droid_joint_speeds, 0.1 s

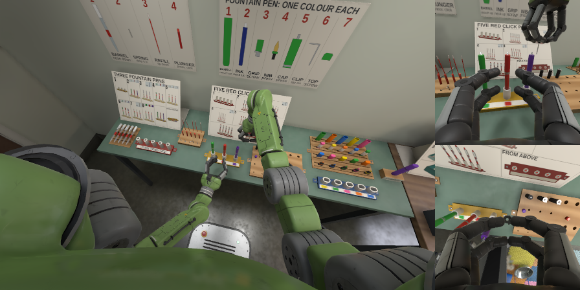R joints -18 13 52 35 136 124 -126, 571 -41 158, 1 -1 -100, 18 -98 1, 7, tips 18 -11 131, 18 12 131, -18 8 129, -18 -7 129. L joints -34 -24 -4 91 37 41 38, 447 82 99, 99 -15 -2, -15 -99 0, 25, tips 18 20 147, 18 -21 146, -18 -20 146, -18 21 147. Torso joints 804. Base. Camera 99 15 838, 51 11 -86, 22 -98 0

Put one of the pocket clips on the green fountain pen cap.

[-0.50, 0.06, -0.01, 0.15, -0.17, 0.30, 1.07, 1.00, 0.000, 0.000, 0.000, 0.000, 0.000, 0.000, 0.000, 0.010, 0.006, 0.000, 0.000, 0.000, 0.00, 0.00, 0.00, 0.00, 0.00, 0.00, 0.00, 0.81, 0.000, 0.000, 0.000, 0.000, 0.000, 0.000, 0.000, 0.000, 0.000, 0.000, 0.000, 0.000, 0.000, 0.000, 0.000, 0.00]
